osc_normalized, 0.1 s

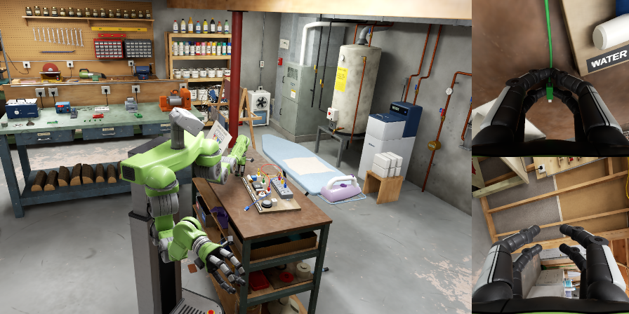R 579 -535 393, 90 -42 -11, 0 -24 97, 30, tips 18 -23 147, 18 23 147, -18 23 147, -18 -23 147. L 4 799 17, -4 -2 -100, 25 -97 1, 0, tips 19 3 147, 18 -5 146, -18 -11 146, -18 10 145. Base. Camera 871 -1230 1091, -37 84 -39, 91 42 4

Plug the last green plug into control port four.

[0.000, 0.000, 0.000, 0.000, 0.000, 0.000, 0.52, 0.000, 0.000, 0.000, 0.000, 0.000, 0.000, 0.000, 0.000, 0.000, 0.000, 0.000, 0.000, -0.002, 0.000, 0.043, 0.000, 0.000, 0.000, 1.00, 0.000, 0.000, 0.000, 0.000, 0.000, 0.000, 0.000, 0.000, 0.000, 0.000, 0.000, 0.000, 0.000, 0.000, 0.000]
